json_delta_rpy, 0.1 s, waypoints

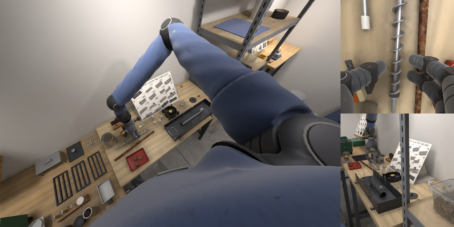R 582 68 912, -1 0 -100, -98 -21 1, 35, tips 0 -30 176, 15 28 178, -15 28 179. Base. Head -24 55. Camera 124 -32 1728, 52 -23 -82, -41 -91 0

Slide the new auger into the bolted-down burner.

{"arm": {"position": {"x": 1.5, "y": 0.7, "z": -38.2}, "rotation": {"roll": 0.4, "pitch": -0.1, "yaw": 0.0}, "thumb": {"thumb_x": 0.0, "thumb_y": 0.9, "thumb_z": -0.1}, "index": {"index_x": 0.0, "index_y": 0.1, "index_z": -0.1}, "middle": {"middle_x": 0.0, "middle_y": -0.1, "middle_z": 0.1}}, "head": {"pan": -0.7, "tilt": -0.4}}
